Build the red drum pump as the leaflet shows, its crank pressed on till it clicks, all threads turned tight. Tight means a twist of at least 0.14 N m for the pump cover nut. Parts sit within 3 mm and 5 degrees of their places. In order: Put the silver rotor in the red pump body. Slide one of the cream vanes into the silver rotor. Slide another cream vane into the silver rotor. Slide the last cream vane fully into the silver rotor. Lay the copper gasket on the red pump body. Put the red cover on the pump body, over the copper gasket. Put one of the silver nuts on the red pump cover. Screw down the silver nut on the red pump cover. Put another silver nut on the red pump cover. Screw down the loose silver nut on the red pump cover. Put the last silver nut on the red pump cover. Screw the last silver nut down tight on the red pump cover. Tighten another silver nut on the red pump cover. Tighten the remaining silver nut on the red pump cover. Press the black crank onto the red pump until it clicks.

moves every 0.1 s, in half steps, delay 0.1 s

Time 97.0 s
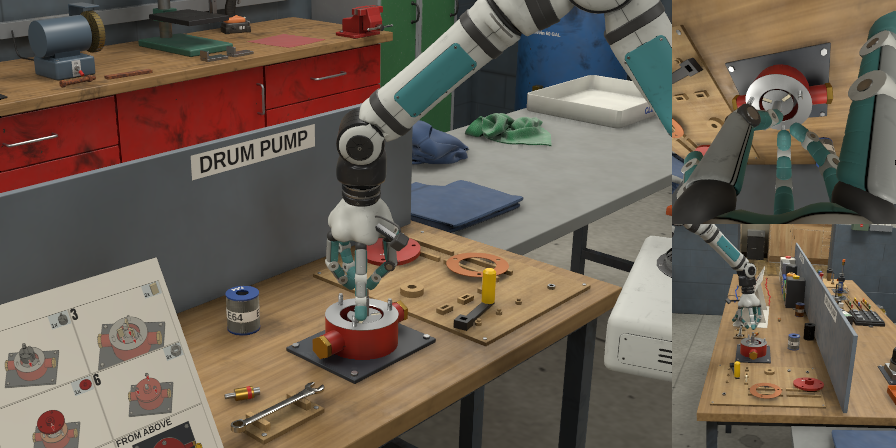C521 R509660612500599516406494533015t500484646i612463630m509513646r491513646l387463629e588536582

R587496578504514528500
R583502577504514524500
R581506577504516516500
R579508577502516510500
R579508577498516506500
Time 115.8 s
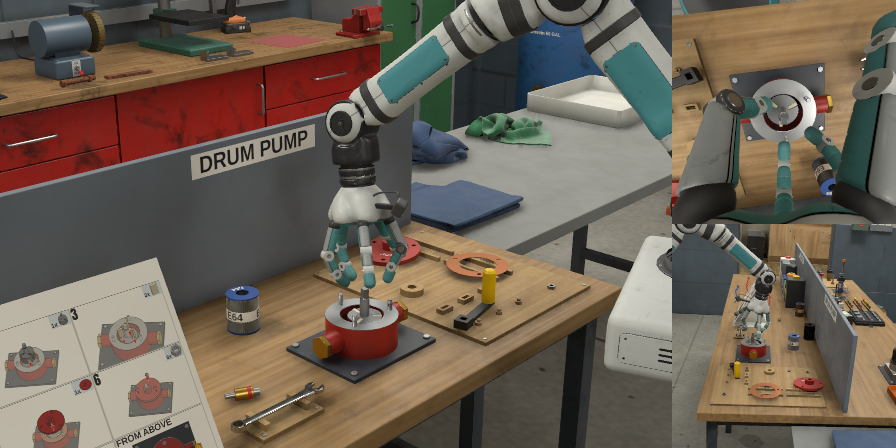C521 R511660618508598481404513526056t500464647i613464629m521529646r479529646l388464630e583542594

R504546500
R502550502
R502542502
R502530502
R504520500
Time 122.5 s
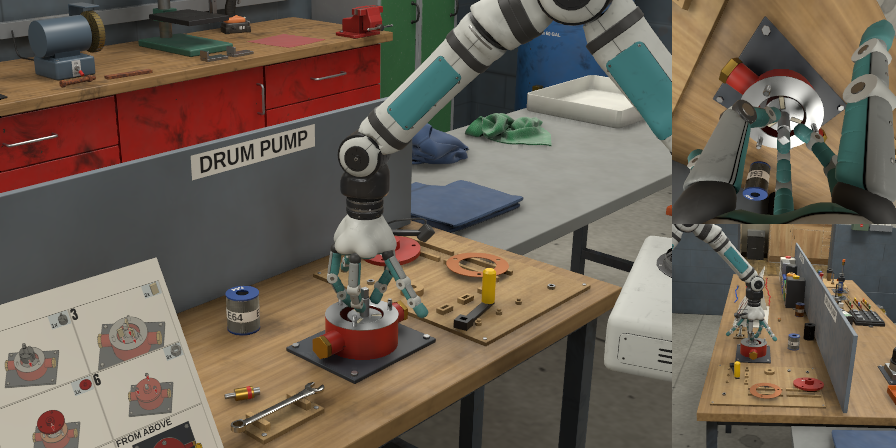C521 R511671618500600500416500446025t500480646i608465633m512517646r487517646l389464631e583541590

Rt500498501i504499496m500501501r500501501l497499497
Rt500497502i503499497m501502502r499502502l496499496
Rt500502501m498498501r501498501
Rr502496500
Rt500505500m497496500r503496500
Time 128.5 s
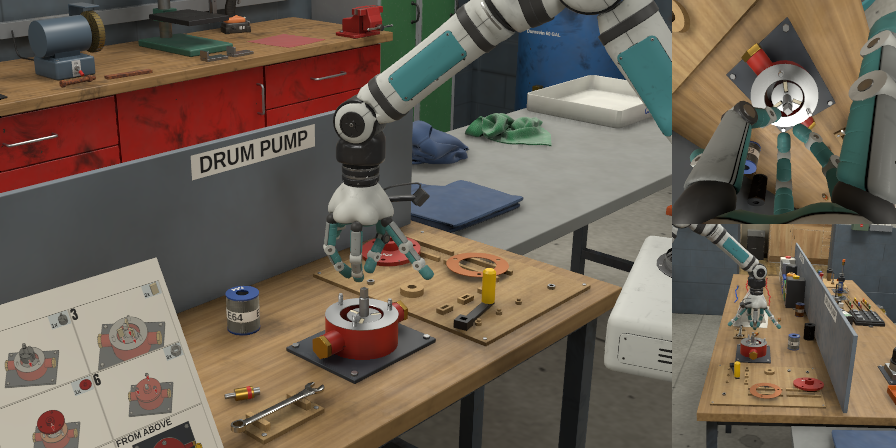C521 R509658619500600500428500430024t500480647i612464630m511516647r488516647l391465633e588537588

hold
hold
Rt500496501i500500501m502503501r498503501l498499497
Rt500479506i493502506m512516506r488516506l504501503
Rt500455506i483505513m527536506r473537506l513504509
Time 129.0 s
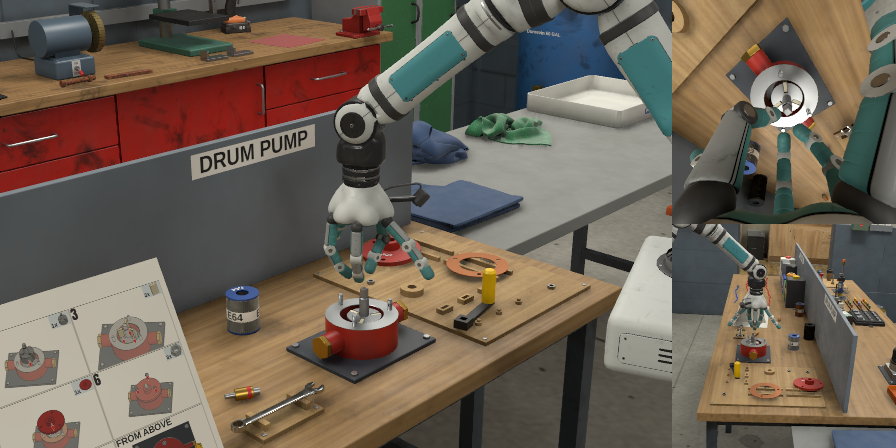C521 R509658619500600500428500430024t500480647i612463629m512517647r488516647l391465633e588537588

Rt500444500i477508515m536549500r465549500l519506511
Rt500450494i480507512m531542494r469543494l517505508
Rr481526493
Rt500486496i494502503l504501501
hold
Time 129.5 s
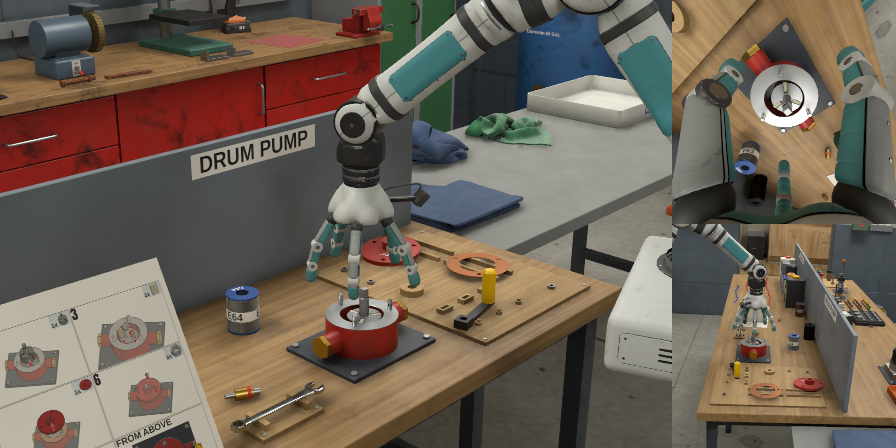C521 R509658619500600500428500430154t500414648i588471645m550568648r450569649l414472646e588537588

hold
hold
R535496539510504520500t500509500i496501500m498497500r502498500l503501500
R565492577519508540500t500513500i493502500m496494500r504495500l507502500
R580492591523510542500t500512500i490503500m494492500r506492500l509503500
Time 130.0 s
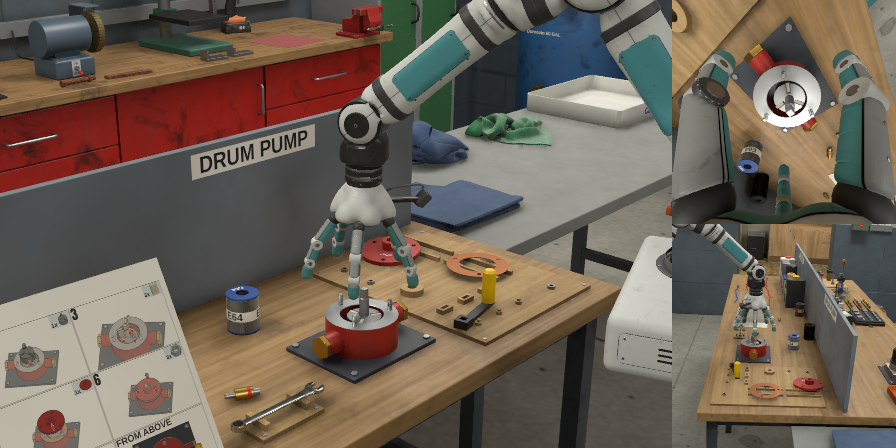C521 R511658622494600503428498431158t500411647i585472647m552572646r448572647l415472647e591535588

R576498591525512536500t500502500i491503500m497496500r505492500l509503500
R572504591522512526500t500499500i496501500m497496500r502497500l504501500
R570504591518512518500t500499500i497501500r501498500l503501500
R570506591514512510500
R572508591510512502500t500502500
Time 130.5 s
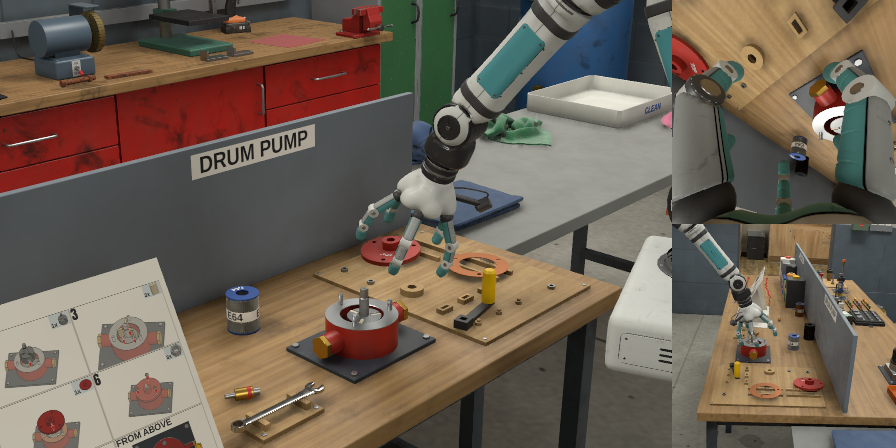C521 R531658647467591525423489437141t500421647i574476647m546563647r454563647l426476647e609528588

R572512591504512494500t500505501i492503501m494492501r505494501l508503501
R570512593498512488500t500500499i500500499m499500500r500500499l500500499
R570516593490512482500t500503501i495502501m497496501r502497501l504502501
R568520593482512478500t500499499i504499499m503503499r498502499l496499499
R566528591476510476500i503499500
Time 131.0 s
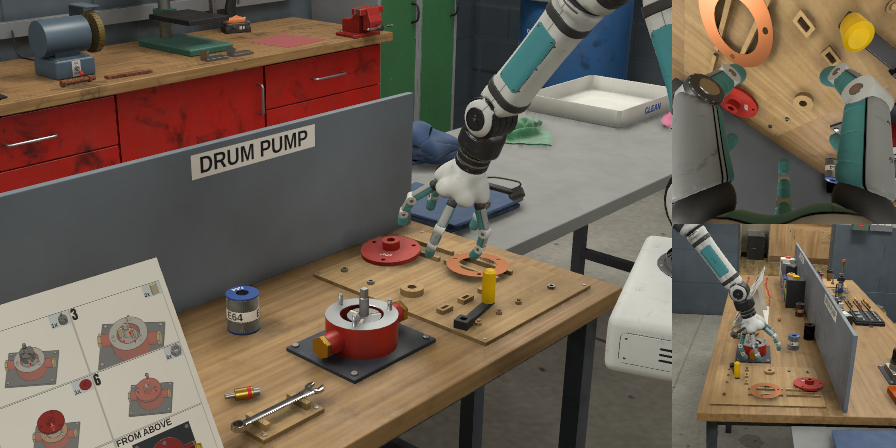C521 R550661672476593528416495446134t500423647i570477647m543560647r456561647l430477647e610531598

R562534585472510477500r499502499
R551540571472510479500m501502500
R541542555476506482500
R527536536484504488500
R514524518492502492500
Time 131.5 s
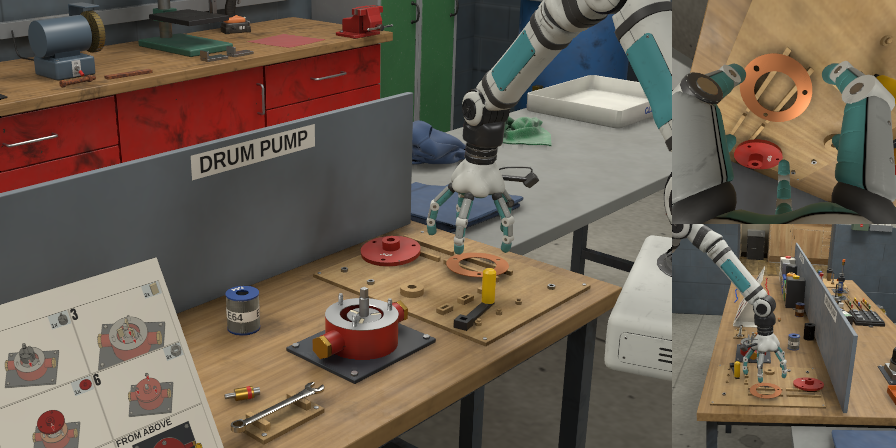C521 R566672693497600504411499454138t500423646i573476647m546562647r455562647l427476646e605544621

R506510506
R502502498500500500500
hold
hold
hold
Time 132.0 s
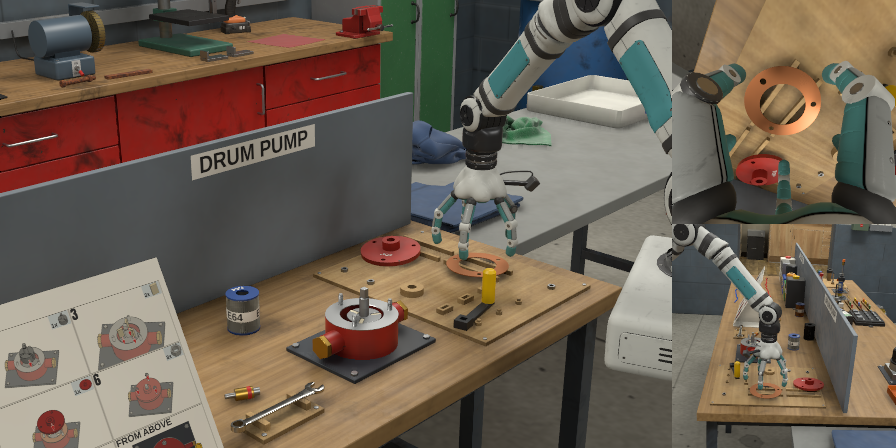C521 R568675695500600500411500455138t500423646i573476647m546563647r455562647l427476646e604548625

hold
hold
R500496496
hold
R500498498
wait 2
R504522500
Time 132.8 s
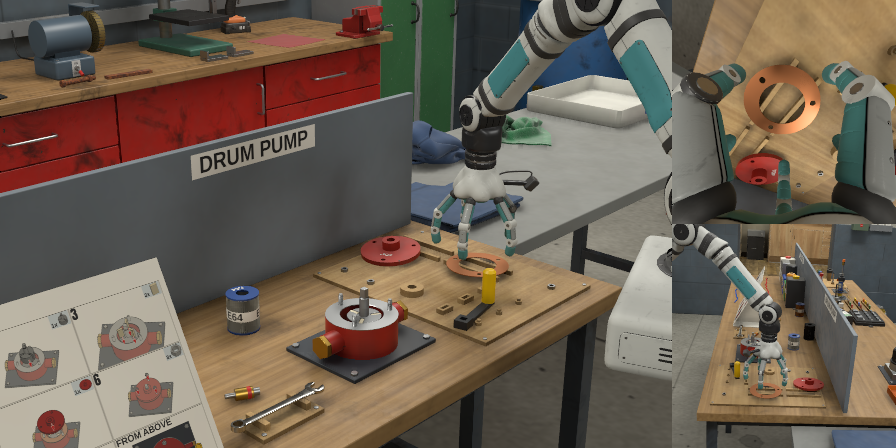C521 R568675695500600500411500455138t500423646i573476647m546563647r455562647l427476646e604548625

R506546502
R506550502
R504540500
R502528498
R502520498
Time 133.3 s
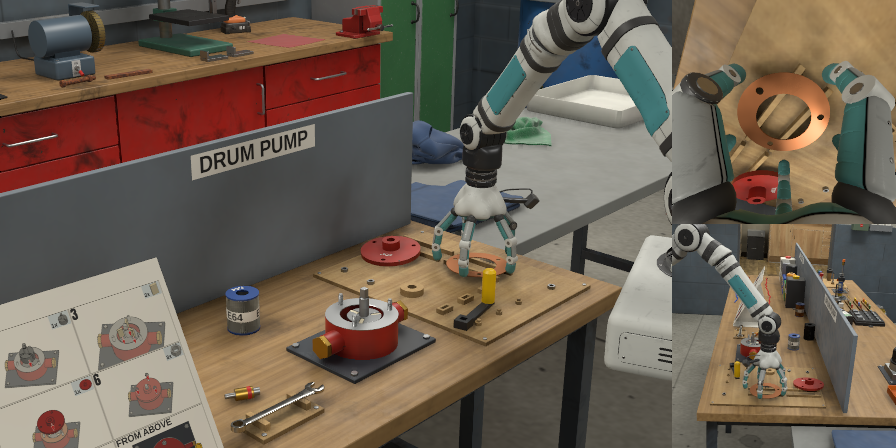C521 R569685695500600500411500455138t500423646i573476647m546563647r455562647l427476646e603553629

R502512498
R502506498
R500502498
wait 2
R502504498i499500500
hold
R502506498
Rr499501500
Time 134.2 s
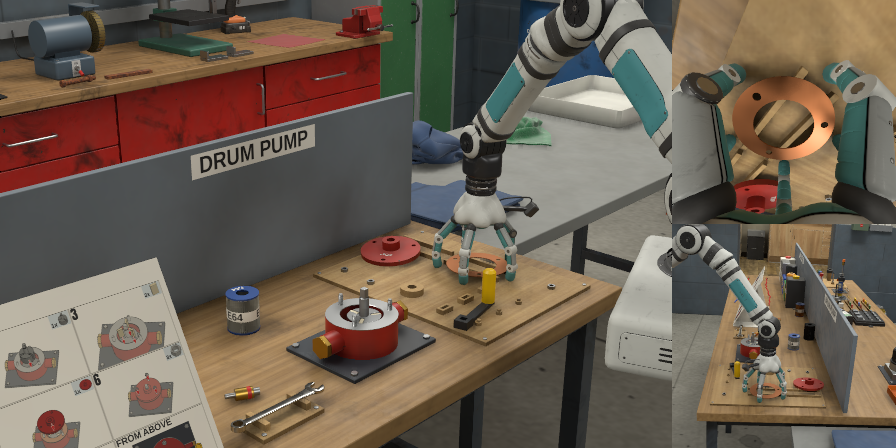C521 R569688695500600500411500455138t500423646i574476646m546563647r455562647l427476646e602554631

hold
Rm499499500l500500501
Ri498500500
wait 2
R502502498i498500501r500499500
R502498498
hold
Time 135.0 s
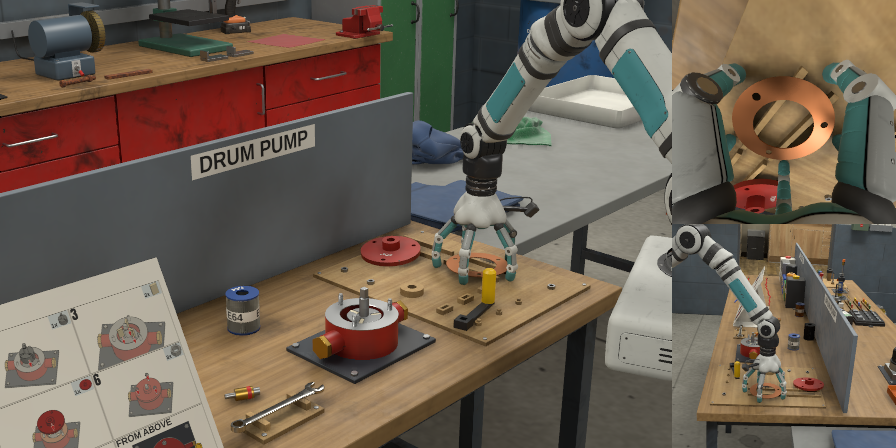C521 R569688695500600500411500455138t500423646i574476646m545562646r454562647l427476647e602554630

hold
Rt500502500i498501500m499498500r501499500
Rt500505500i495502500m497496500r503496500l504501499
R500498500t500509500i492503500m497496500l507502499
Rt500504500i495502500m497496500r503496500l509503499
Ri495502500m497496500r503496500l504501500
R502498498t500500501i496501500m497496500r503496500l504501500
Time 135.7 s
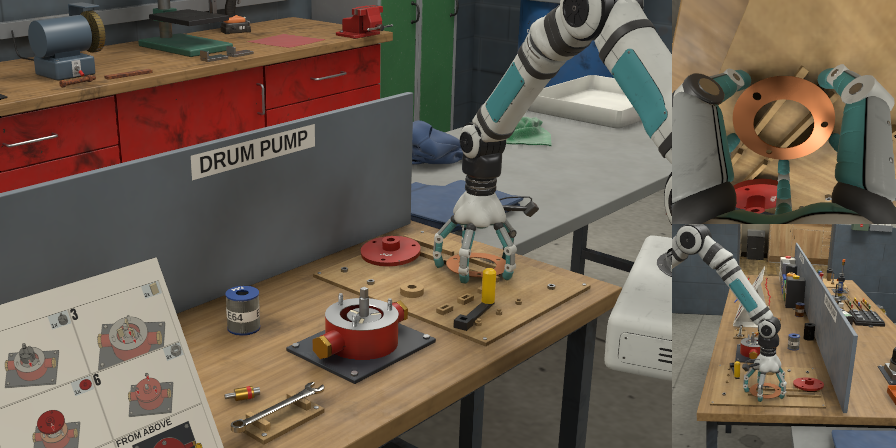C521 R569688695500600500411500455126t500430646i567478647m542558646r457558646l434479646e602554630

Rt500501500r503497500
Rt500503500r502498500
Rt500499500m499499500
Rt500501500i495502500m497496500r503496500l505502500
Rl505502501
Rt500503500i494502500m497495500r503496500l506502500
Rl506502501
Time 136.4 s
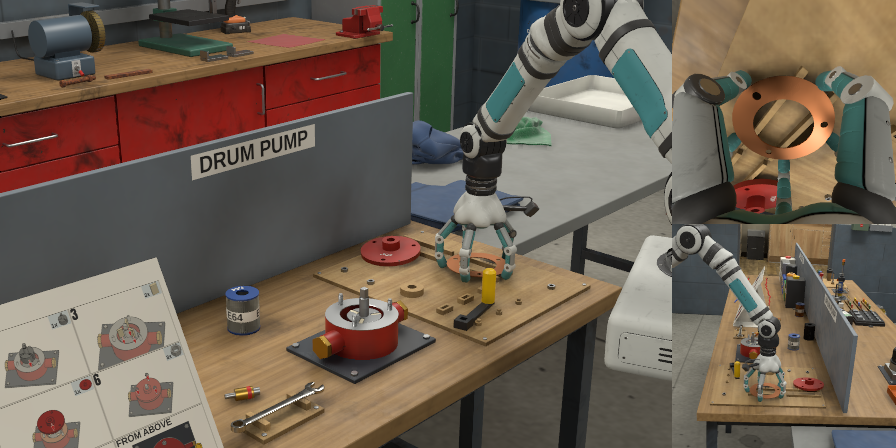C521 R569688695500600500411500455118t500431647i564479646m539554646r461553646l436479646e602554630

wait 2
R500492498t500501500i496502500m498497500l505502500
R500486498r501498500l504501500
R502480498i497501500m498498500
R502478498l503501500
R502476498t500500501r501499500
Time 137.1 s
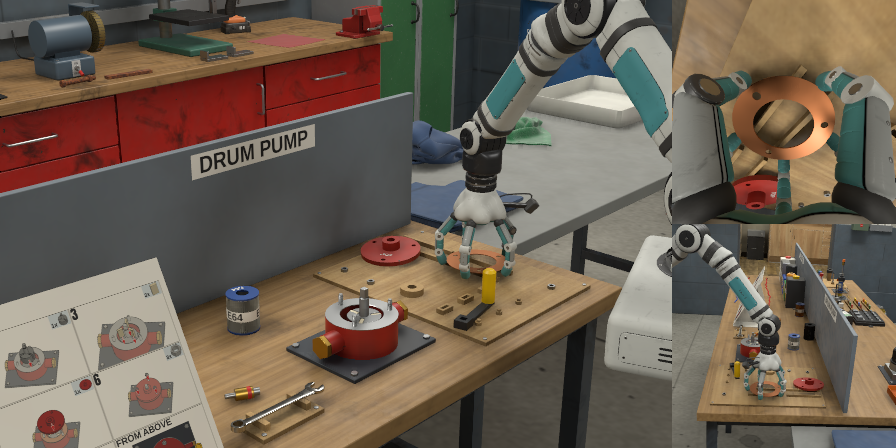C521 R569686695500600500411500455118t500431646i564479646m539553646r461553646l436479646e602553629

R502474498
R502478498m499498500
R500486498t500501500i497501501
Rt500502500i495502501m498497501r502497501l505502501
Rm497496501r503497501l506502501
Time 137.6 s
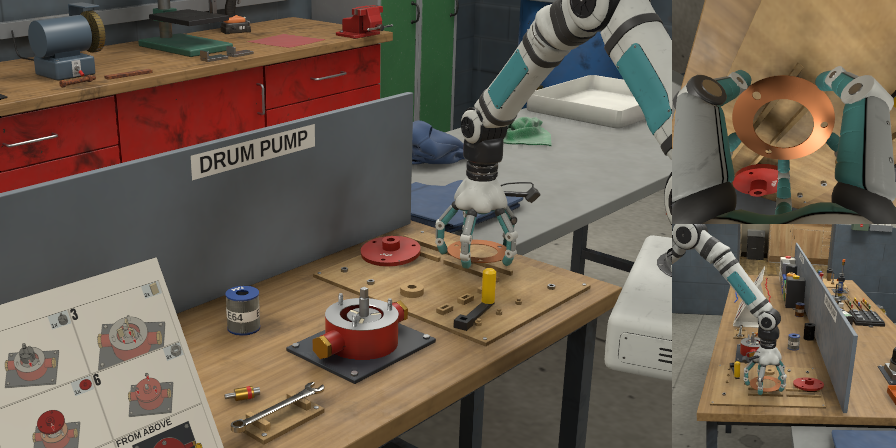C521 R569681695500600500411500455118t500430647i564479646m539553646r461553646l436479646e604550627

Ri494502500l506502500
Rt500502500
R502492498
R494464488500502500500r502497500
R484436476
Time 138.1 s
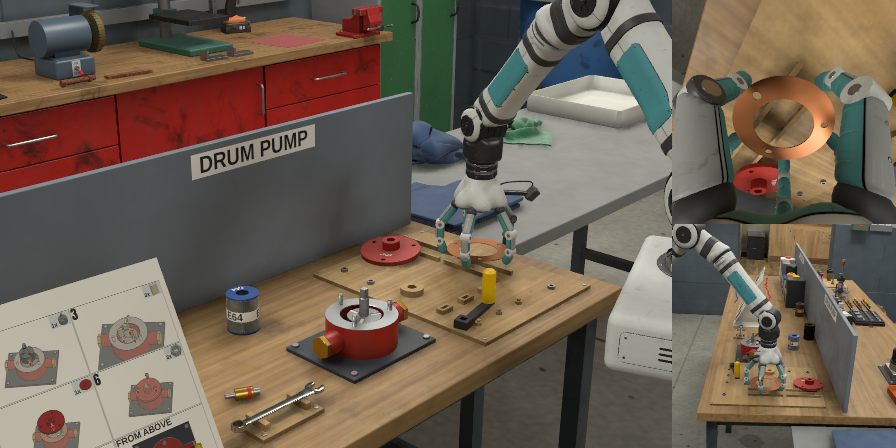C521 R569679695500600500411500455117t500431647i564479646m539553647r461553647l436479646e604550627

R475430462500502500500
R469438455
R461448447500504500500
R457456443i496502500m498497500
R455464437500504500500t500501500i496501500m499498500r501498500l504501500
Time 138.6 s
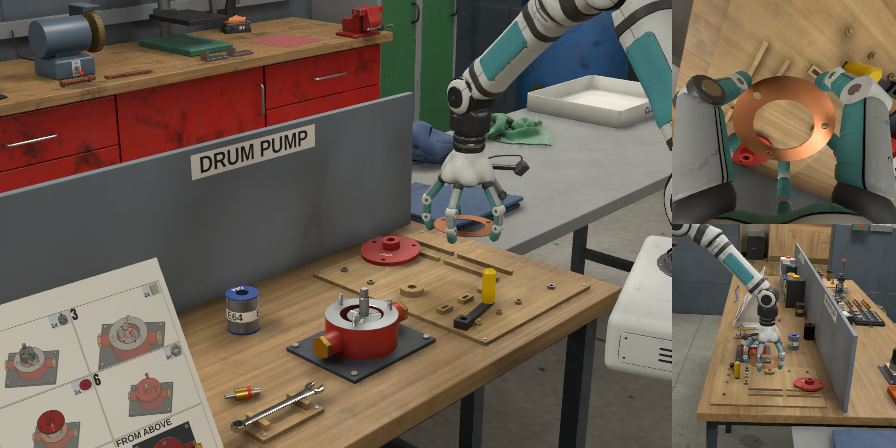C521 R560663684500600500409500458116t500431647i564479646m538553647r462553647l436479646e604541615

R455472435498504500500r501499500
R453478433498504500500i497501501m499499500r500499500
R451480435500504500500t500500499
R451486433500506500500l503501501
R451488433i497501500
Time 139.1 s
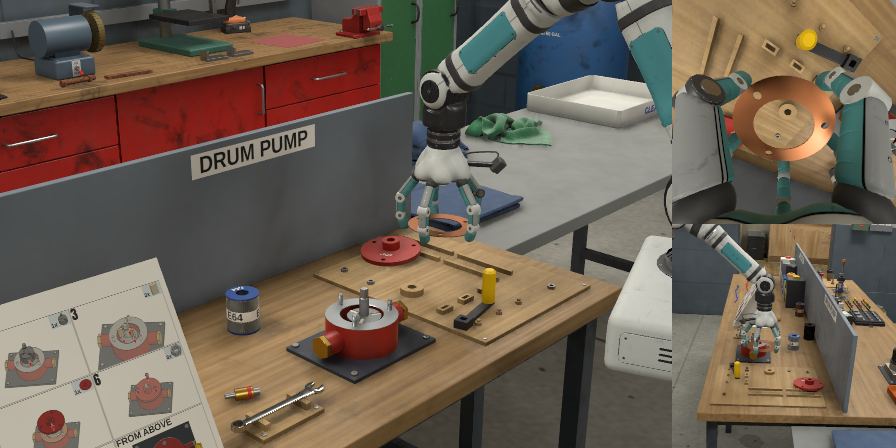C521 R546657666500600501408501461117t500431647i564479647m538553647r461553647l436479646e602536605

R451492431500504500500l504501501
R453496431500504500500t500502501i495501500m499497500r502498500l506502500
R451500433498504500500
R451502433498504502500i494501500
R451506433500504502500t500502500m498497500
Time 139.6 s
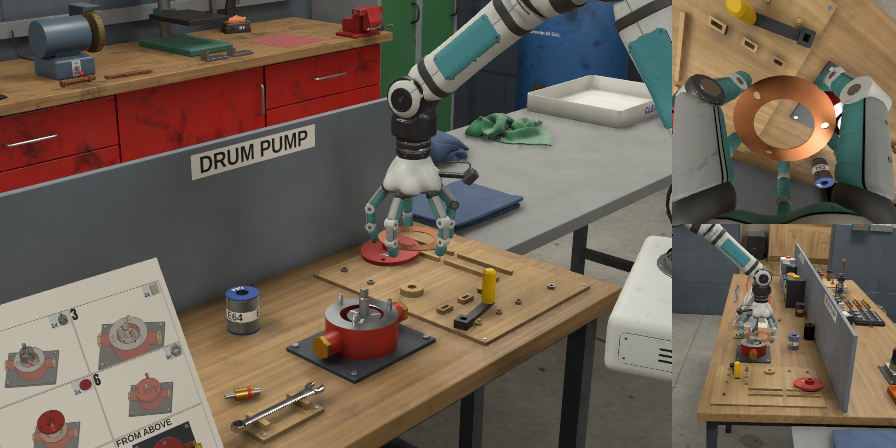C521 R531656647501600500406501465117t500431647i564479647m539553647r462553647l436479647e598535597

R453508433500506500500i495502500
R453512435l505501500
R453518435500504500500t500501500i496501500m499498500
R455528439500504502500i497501500m499499500r500499500l504500500
R459534445498504502500t500499500
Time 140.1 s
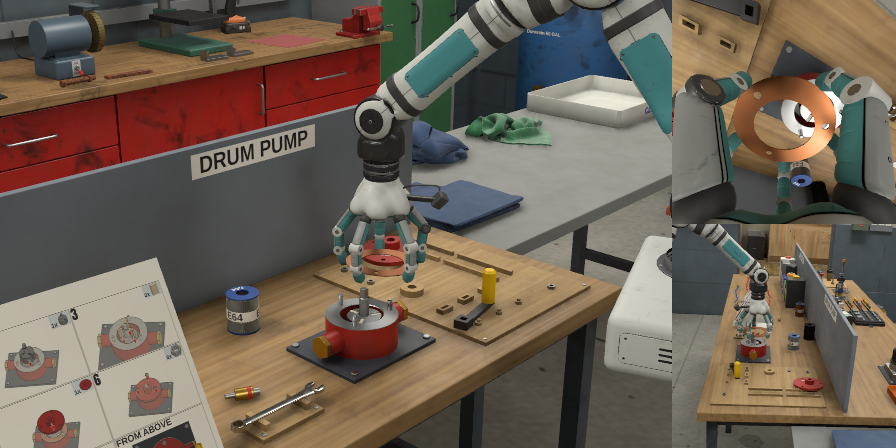C521 R517660629501600501405501470116t500432647i564479647m538552647r462553647l436479647e591537592

R469536455
R477534466500502500500i497500500l503501500
R486528478i497501500r501500500
R494518490
R500508496i497501500
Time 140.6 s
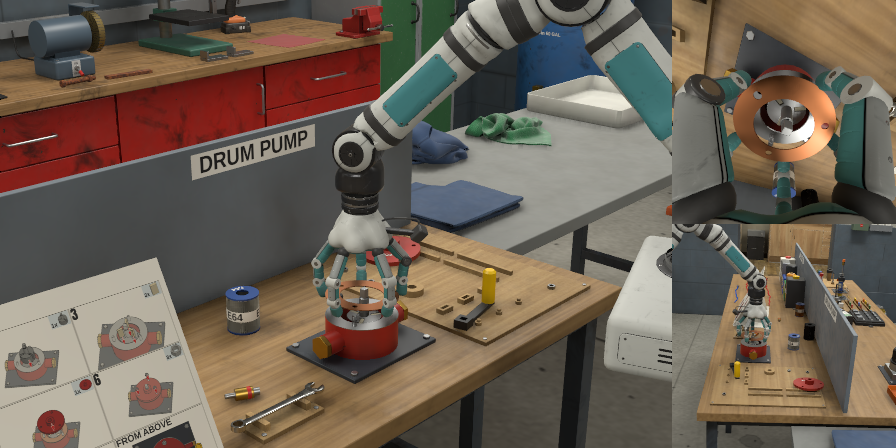C521 R509670619501600501404502472117t500431647i564479646m538553647r462553647l436479647e582541590

Rl503501500
hold
Rm500499500
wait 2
R504496504
hold
R504498504
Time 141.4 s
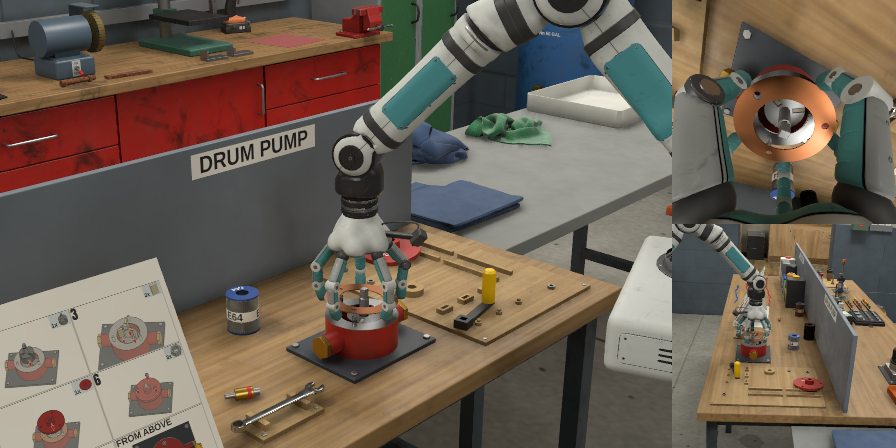C521 R509671619501600501404501472117t500431647i564479646m539553647r462553647l436479646e581542590

hold
hold
hold
R502502500502500498500
R502506500502500494500
R500508500502500494500
